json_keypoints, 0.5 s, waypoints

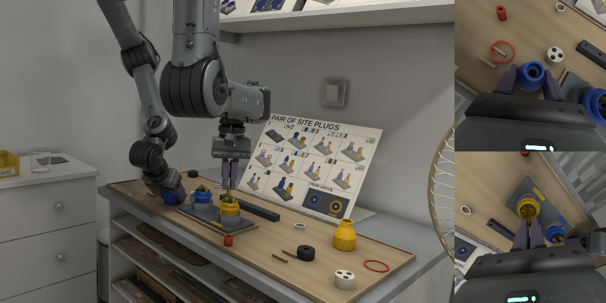R 276 -99 117, 0 0 -100, -82 58 0, 9. L 253 113 33, 64 30 -71, 43 -90 0, 53. Base. Camera -390 -792 398, 67 71 -20, 73 -68 6
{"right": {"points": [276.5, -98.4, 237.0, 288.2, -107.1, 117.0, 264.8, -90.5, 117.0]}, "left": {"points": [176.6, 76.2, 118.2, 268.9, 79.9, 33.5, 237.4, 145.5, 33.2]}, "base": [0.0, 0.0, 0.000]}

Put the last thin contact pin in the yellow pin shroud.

{"right": {"points": [276.6, -97.9, 220.9, 284.8, -104.1, 100.9, 268.4, -92.5, 100.9]}, "left": {"points": [176.4, 76.2, 117.0, 270.4, 74.9, 31.5, 234.1, 150.4, 31.4]}}
